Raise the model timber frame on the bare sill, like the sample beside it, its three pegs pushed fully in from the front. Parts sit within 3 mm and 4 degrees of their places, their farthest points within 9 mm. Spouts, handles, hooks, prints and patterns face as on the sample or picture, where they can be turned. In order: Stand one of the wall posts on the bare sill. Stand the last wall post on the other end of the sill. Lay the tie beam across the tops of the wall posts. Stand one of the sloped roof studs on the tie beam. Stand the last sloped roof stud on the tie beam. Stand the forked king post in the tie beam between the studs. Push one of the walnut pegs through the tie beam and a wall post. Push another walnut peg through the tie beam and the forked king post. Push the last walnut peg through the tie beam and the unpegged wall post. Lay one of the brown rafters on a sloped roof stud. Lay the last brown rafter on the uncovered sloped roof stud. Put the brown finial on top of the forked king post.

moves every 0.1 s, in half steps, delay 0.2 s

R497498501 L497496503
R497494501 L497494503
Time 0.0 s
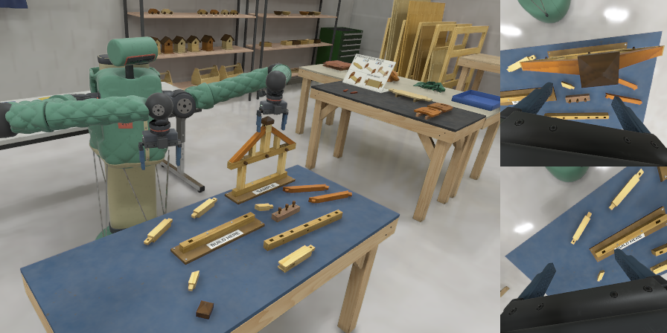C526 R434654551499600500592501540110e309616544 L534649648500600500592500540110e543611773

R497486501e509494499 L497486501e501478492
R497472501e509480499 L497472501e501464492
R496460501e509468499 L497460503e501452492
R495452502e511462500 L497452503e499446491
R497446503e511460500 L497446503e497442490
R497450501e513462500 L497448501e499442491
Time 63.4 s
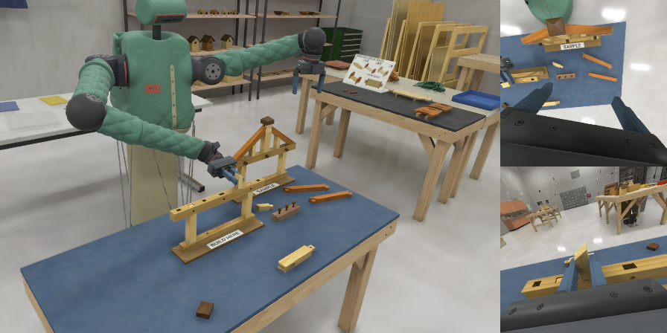C526 R503672568567520428427500432021e377603541 L567603645500600500592500540110e576566770

hold
hold
R496494505
R490490509
R483484519
R470478532501498503500
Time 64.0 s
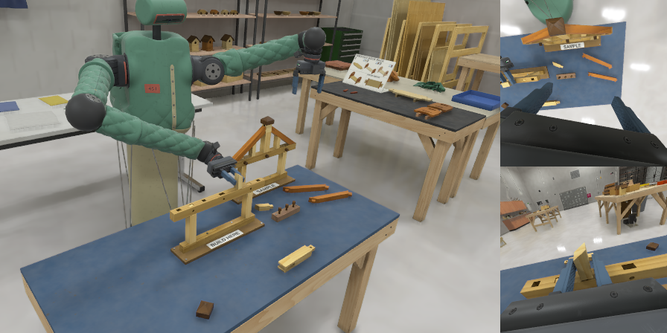C526 R503672568567520428427500432031e376603541 L567603645500600500592500540110e576566770

R464474542502492505507
R466478548504482512500e482462498
R478490550505470517500e476446496
R494506547507458522500
R509522541508452524500
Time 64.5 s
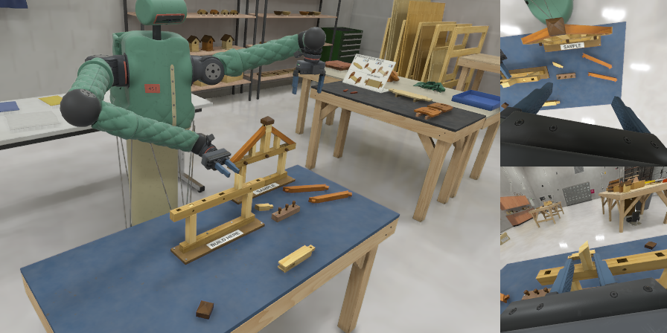C526 R497668577570524433431498427038e373598540 L567603645500600500592500540110e576566770

R520536539508446526500
R528544540508444524500
R534552542509442522500
R539560546508442520500
R542566549507444517500
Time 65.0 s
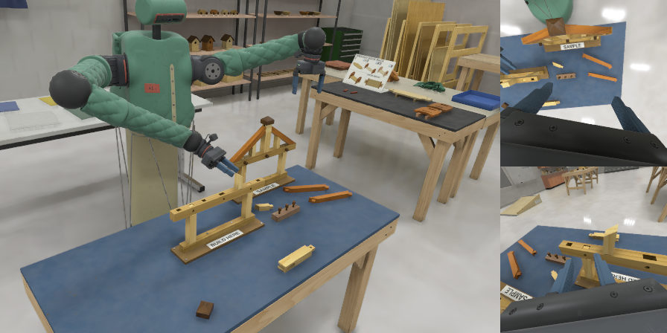C526 R500675588584543469469492405038e367585540 L567603645500600500592500540110e576566770

R547572553508450513500
R551580554507458511500
R555586553504466508500
R556586552502478505500
R551580541502488501500
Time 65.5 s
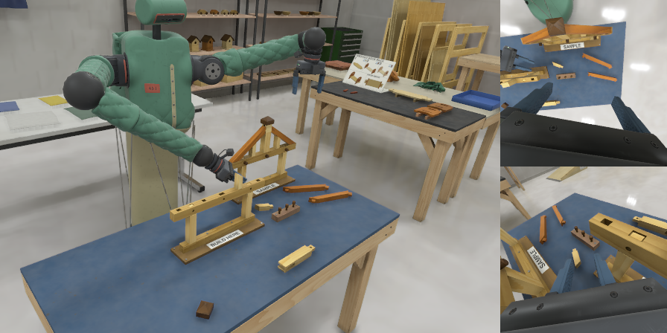C526 R512693600582556511515498401038e378588542 L567603645500600500592500540110e576566770

R541566527502494501500
R529550514500498500500
R520534509
R511520506
hold
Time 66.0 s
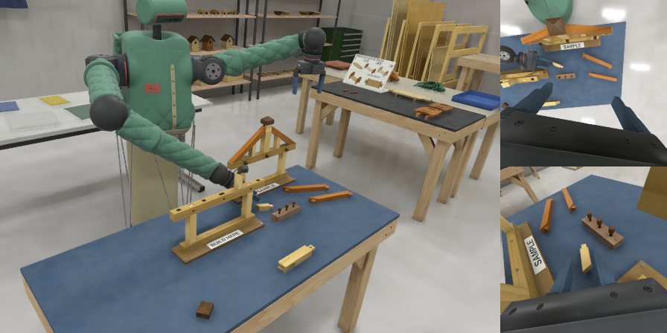C526 R525713609579558522527500404038e393605546 L567603645500600500592500540110e576566770

hold
hold
R502504501
R508514503
R515528505
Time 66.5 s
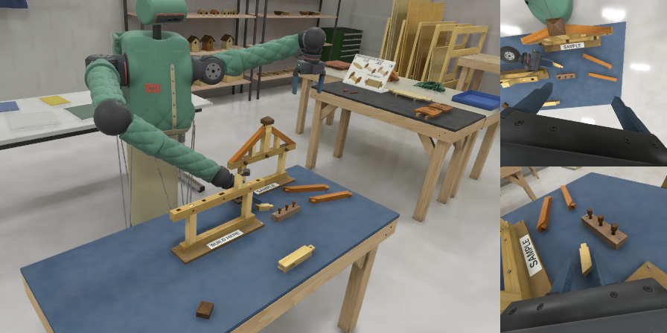C526 R526716610579558521526499404038e395608547 L567603645500600500592500540110e576566770

R520536505
R519534507
R517530506
R511520504
R505512504502502501500
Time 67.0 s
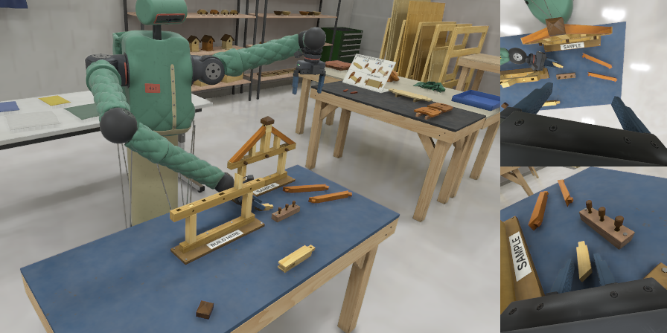C526 R531724611579558521526500404038e399616549 L567603645500600500592500540110e576566770

hold
hold
R500498500500500500462
hold
hold
hold
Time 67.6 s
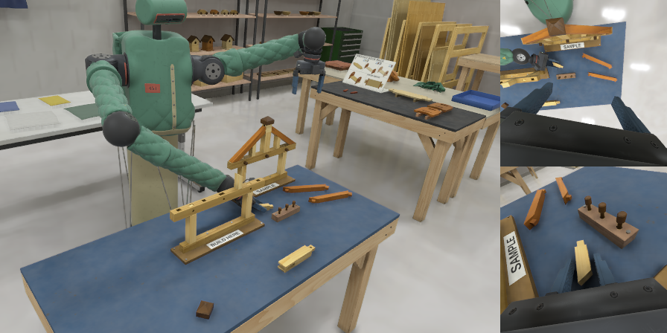C526 R532726611579558521526500403038e400619550 L567603645500600500592500540110e576566770

hold
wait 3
R489494500
R480488497
R469474491
R458458487
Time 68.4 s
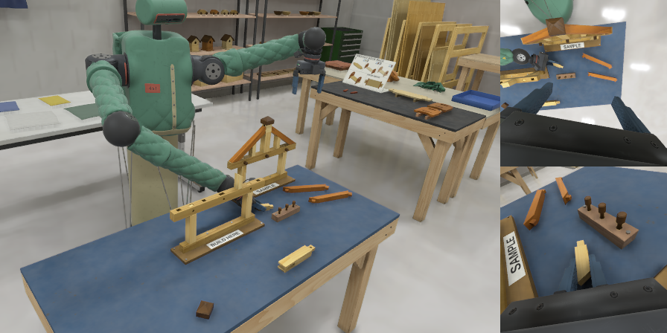C526 R532726611579558521526500403021e400619550 L567603645500600500592500540110e576566770

R450436485
R447418481
R452400479
R457388477
R466384477502498501500
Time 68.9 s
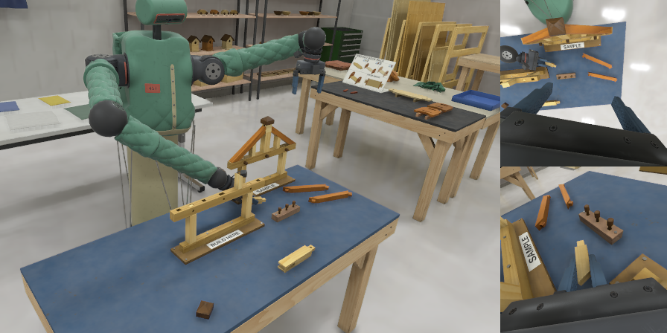C526 R522714608579558521525500403021e390607545 L567603645500600500592500540110e576566770

R470382477
R474382476501500503500
R478382473503500503500
R480382472503500503500
R478384467504500506500
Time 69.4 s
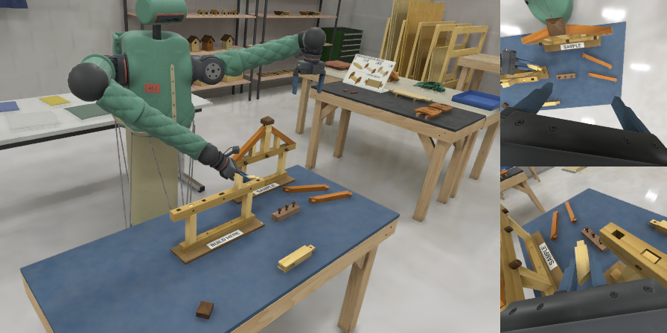C526 R513685601578558522526501403021e379576544 L567603645500600500592500540110e576566770

R475390457506500508500
R468400446509502512500
R462422438513504517500
R459446435517506523500
R456472427519506530500e516420552
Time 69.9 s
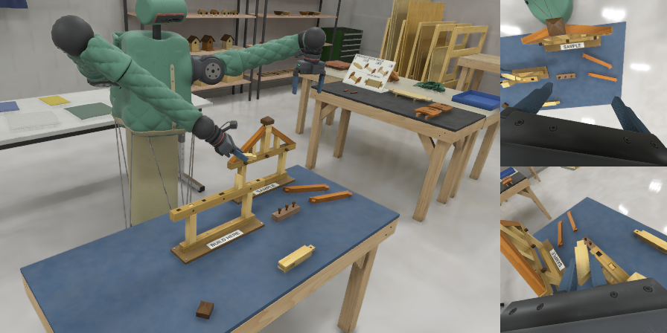C526 R508659592575561524525507403021e368545552 L567603645500600500592500540110e576566770

R454486426520508534500
R460494439520510534500
R466496452517510531500
R473498463513508528500e549476530
R475498468510508525500e540490518
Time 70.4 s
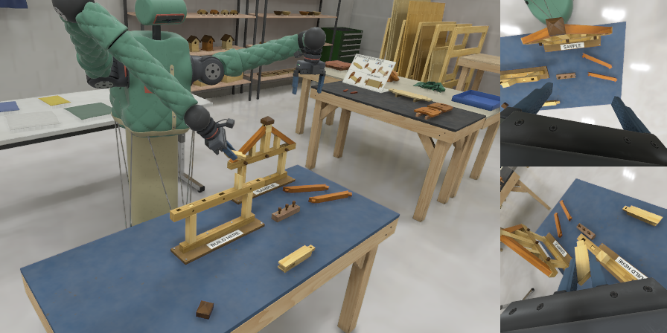C526 R496649573559574531513530405021e368524565 L567603645500600500592500540110e576566770

R471498462512510532500e545494518
R466502458516512539500e547504512
R465502456516516546500e542518500
R463504455514518551500e540530489
R463506455512520555500e543538486
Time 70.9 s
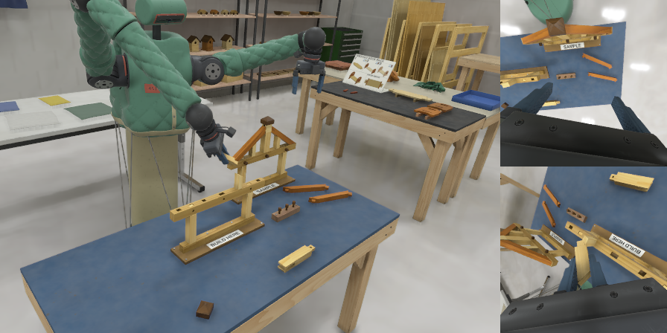C526 R489649562539584537494543410021e376518572 L567603645500600500592500540110e576566770

R465508460510522555500e550544484
R466512463505522557500e557550484
R468516465503522556500e559554483
R469522468499522557500e564562482
R469528472497520556500e564570482
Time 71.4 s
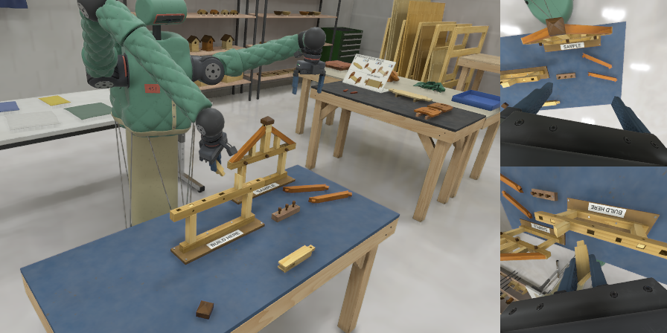C526 R481651552508590543461542418021e384525569 L567603645500600500592500540110e576566770

R474536476495518551500e562576481
R479542482493516544500e558578480
R483546488492512535500e546576478
R487544493493508525500e534574476
R492534499497504514500e521564478
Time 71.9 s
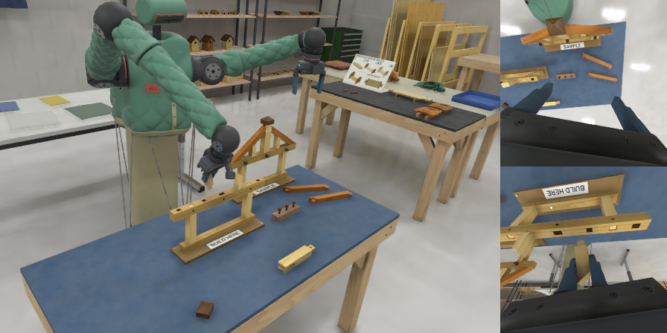C526 R474660544470585543431511429021e396539565 L567603645500600500592500540110e576566770

R496520501498502506500e515550482
R496508501
hold
R497498503500500500500
hold
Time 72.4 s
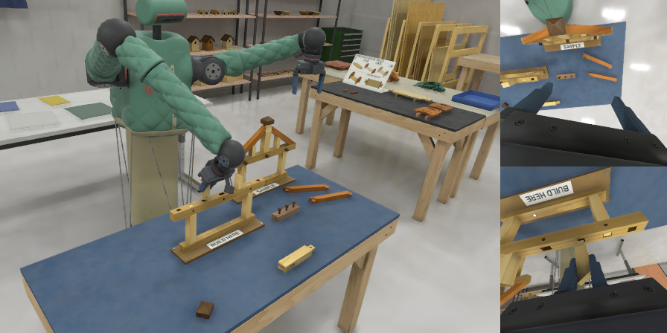C526 R473668543461582542427500432021e398548561 L567603645500600500592500540110e576566770

hold
hold
hold
R494498500502500501500e506528489
R494500500504502501500e498538482
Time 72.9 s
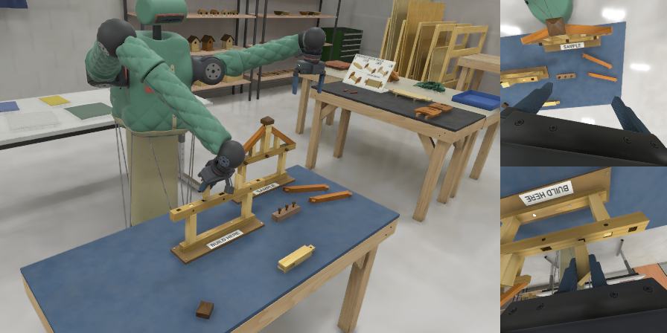C526 R473668543461582542427500432021e398548561 L567603645500600500592500540110e576566770

R494504500e498542480
R496506501e502538484
R497508503e503538484
R497508503e501538485
R497508501e499540485
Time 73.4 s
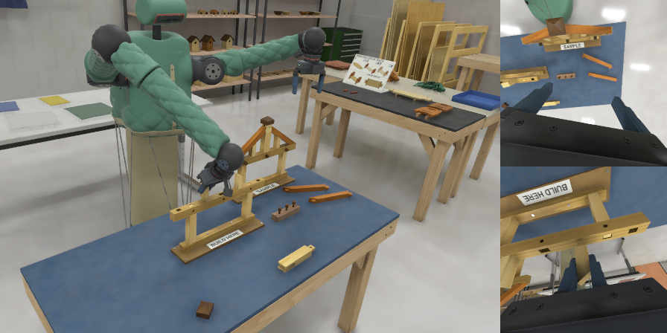C526 R472669543460581544426500432021e395552558 L567603645500600500592500540110e576566770

R497508501e499540485
R496510501499500497500e499538485
R496512501e499538485
R496512501e498536487
R496512501498500499500e500538487
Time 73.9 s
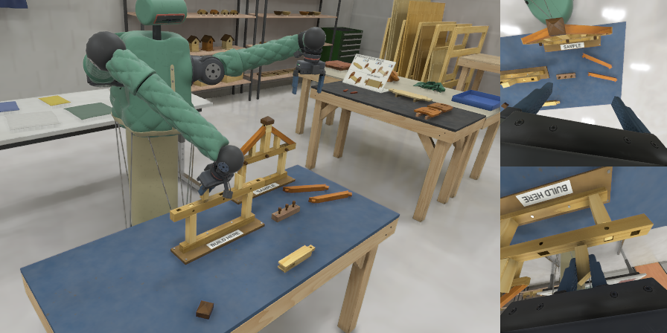C526 R472671543460581543426500432021e392558554 L567603645500600500592500540110e576566770

R495512502e500538487
R495512502e500538487
R495512502e500540487
R495514502e502542488
R494516504e500540489
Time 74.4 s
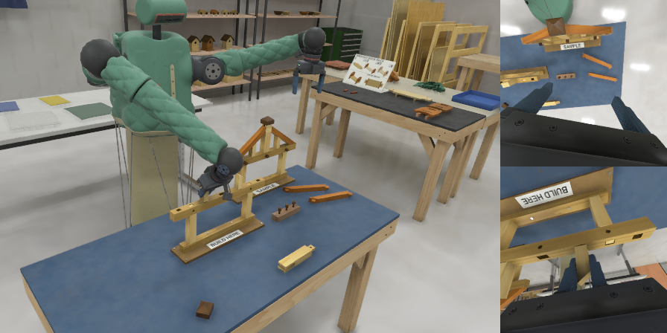C526 R472673543461581543426500432021e388563551 L567603645500600500592500540110e576566770

R497498501e516512502 L497498501
hold
hold
hold
hold
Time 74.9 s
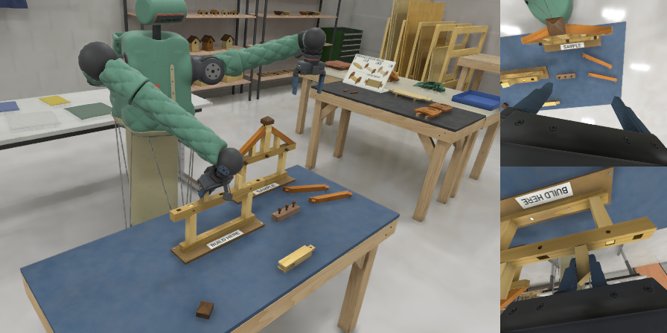C526 R472674543461581543427500432021e387565550 L567604645500600500592500540110e576566770

hold
R495498502e508522496
R495498502e503530492
hold
R495498502500500500510
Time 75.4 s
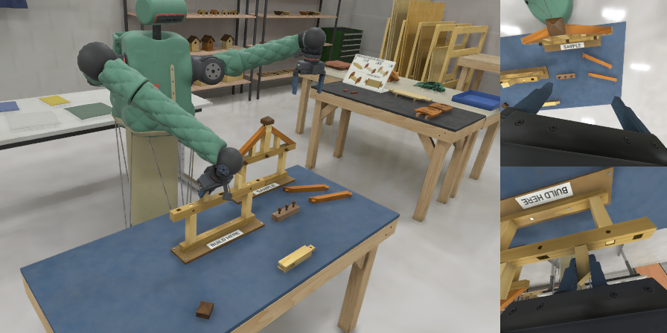C526 R472674543461582542426500432021e386565550 L567603645500600500592500540110e576567770

R495498502500500500509
hold
hold
R497496501 L497498501500500500460
R500490500e510522497 L498504495498500499460
R501478496e505526493 L499510485496498499460
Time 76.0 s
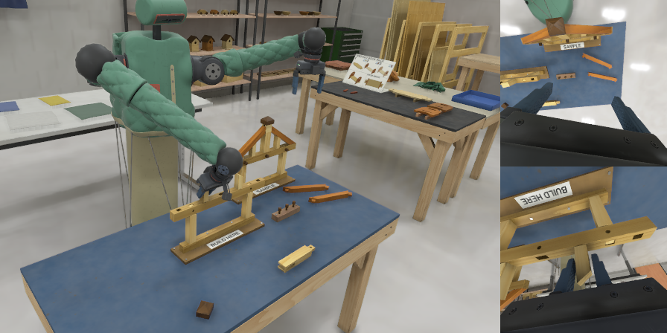C526 R472674543461582543426500432030e385566549 L567603645500600500592500540110e576567770

R505460491e500524494 L505520468489490494460
R508442488 L515524452478484490472
R510426484 L522524442467478486500
R508416484 L531520441459472484500
R495422483 L537516443455470482500
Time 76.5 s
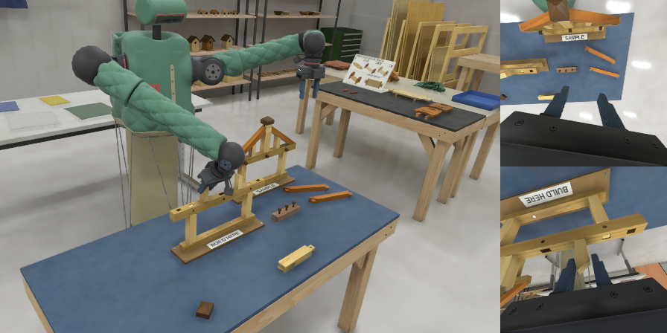C526 R473667541461582543426500432030e383567548 L569608638504600492589500546052e577566768

R475428481 L538514441452470481500
R451430476e472472501 L536510441450472480500
R435424473e457464502 L536510441449474478500
R428422475e453466502 L535508442449478478500e514588490
R430424475e453470502 L536510445449480478500e510574491
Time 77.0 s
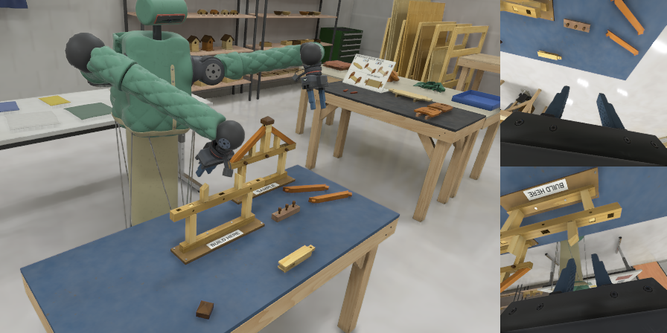C526 R470648536461582542426500432030e377557549 L579613622524588459575510565052e580583769

R440432477 L535512442447482477500e505532493
R455444482 L533512444447486475500
R472464490 L524514451457494478500
R485478495 L515510458466498482500
R492488499 L511510463470500483500
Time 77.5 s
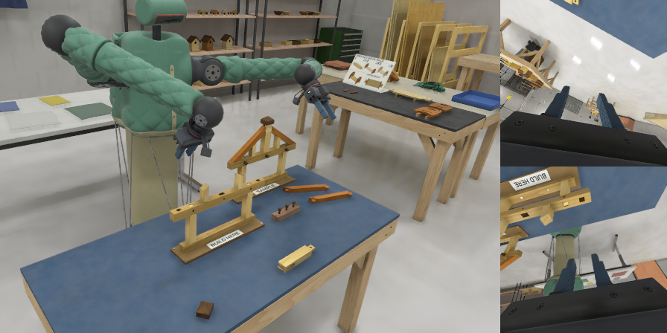C526 R455630530461582542426500432030e362547550 L588617606548555432567527569052e583599767

R494490500 L508510465472502482500
L507514462472506482500
L506514460472508482500e510448446
L504514459474510482500e511448438
L500514458477512481500e512454430
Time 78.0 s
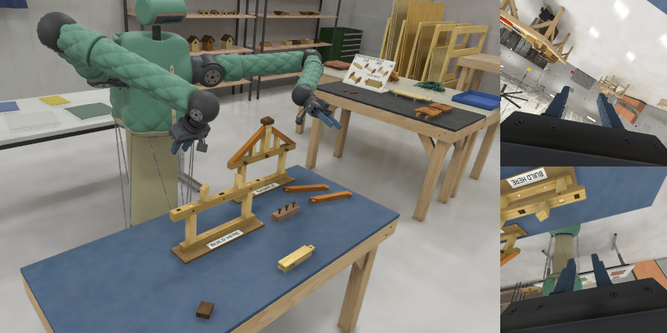C526 R453627529461582543426500432030e360546551 L592621594554527420572533560052e584588762

L498518457479516482500e512464430
L496520456479518482500e513476428
L496524452479522480500e514492424
L493530447481528476500e515502416
L488534443485534476500
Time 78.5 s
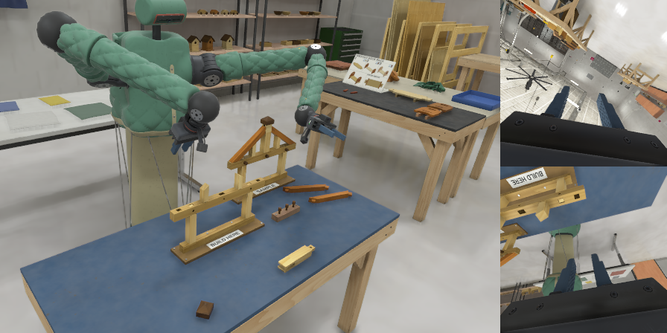C526 R453627529461581543426500432030e360546551 L593626582546501411584532544052e586580749

L483538439490540475500
L478538441493540476500e510510412
L479532452498534480500e509528438
L485520471503522486500e508548471
L492506493e505536487
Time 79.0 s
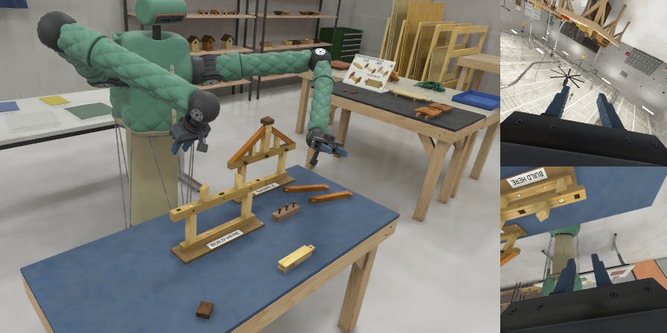C526 R453627529461581543426500432030e360546551 L590637567515484403598517513052e589583731

Le502512488
hold
hold
hold
L498496499
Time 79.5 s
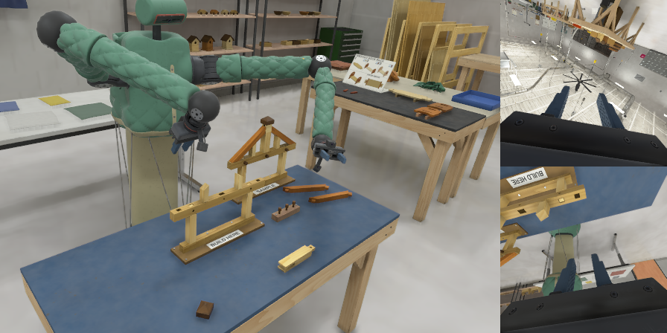C526 R453627529461582542426500432030e359545551 L589640563505484401599511503052e590590730

R497498501
L497494503
R497498503 L496490505
hold
hold
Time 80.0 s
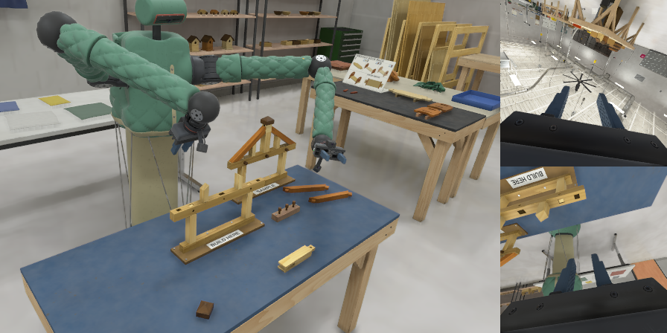C526 R453627529461581543426500432030e359546551 L589640563505484401599511503052e590589730

hold
L492492510
L486486523502502501500e499488504
R497496503 L478476543503502503500e496482524
L471466564502504505500e493488550
